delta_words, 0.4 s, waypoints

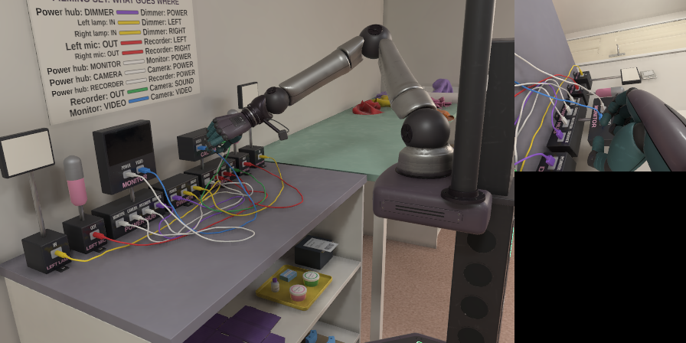R -144 323 1225, -67 72 21, -51 -24 -83, 7, tips 17 31 107, 18 63 108, 6 44 74, -10 40 66, -21 39 59. Base. Camera 519, -1 30 95, 100 5 0

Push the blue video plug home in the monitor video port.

R left 84 up 4 near 88 tipnear 1 tipleft 1 open 1t500500499i500500500m500500499l500500500 B500500500
